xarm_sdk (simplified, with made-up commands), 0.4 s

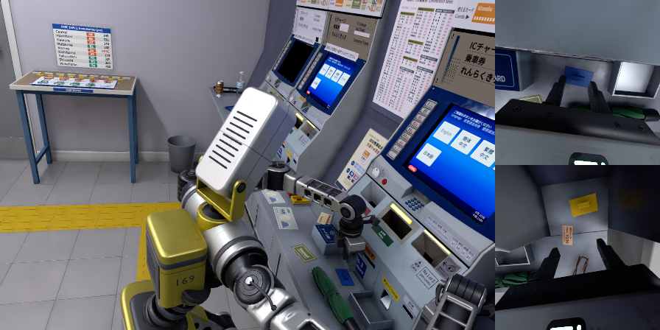R 413 -436 113, 20 -2 -98, -13 -99 -1, 70. L 470 -87 67, 19 -7 -98, -36 -93 0, 42. Base. Camera -260 -638 778, 45 78 -44, 89 -45 11
right.set_servo_cartesian([412.9, -435.9, 113.4, -179.7, -11.4, -7.5])
right.set_gripper_position(543)
left.set_servo_cartesian([470.3, -87.2, 67.0, -179.9, -11.7, -20.8])
left.set_gripper_position(325)
base.move(0.0, 0.0, 0.0)

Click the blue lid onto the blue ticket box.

right.set_servo_cartesian([478.0, -455.7, 82.1, -180.1, -11.9, -7.6])
left.set_servo_cartesian([472.5, -90.8, 47.4, -180.1, -12.0, -20.8])
